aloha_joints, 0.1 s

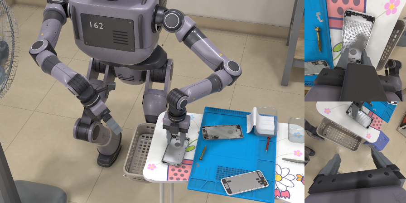R joints 81 -8 -75 50 -85 76 -80, 494 136 146, -11 49 -86, 73 63 26, 94. L joints 32 57 -35 107 64 -98 34, 402 350 28, 1 -1 -100, 1 -100 1, 40. Torso joints 215. Camera 1627 639 1293, -73 -23 -65, -28 96 -2
[0.550, 1.002, -0.615, 1.874, 1.121, -1.710, 0.594, 0.42, 1.416, -0.135, -1.306, 0.875, -1.486, 1.326, -1.395, 1.00, 0.215]

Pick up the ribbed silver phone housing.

[0.525, 1.007, -0.618, 1.869, 1.117, -1.682, 0.580, 0.51, 1.416, -0.135, -1.306, 0.876, -1.486, 1.326, -1.394, 1.00, 0.215]
